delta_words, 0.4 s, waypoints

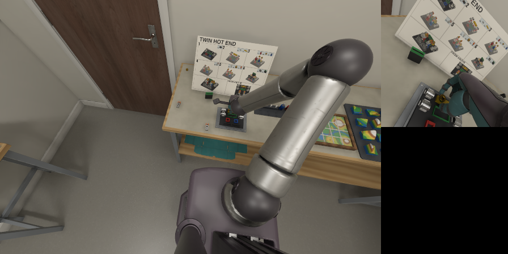R 226 748 511, 2 100 5, 25 -5 97, 9, tips 8 29 125, 22 63 127, 7 44 74, -9 41 66, -21 40 60. Base. Camera 791, 0 88 47, 100 0 0

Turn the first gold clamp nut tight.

R close 9t499513499i502488498m500500499r500500499l500500500 B500500500
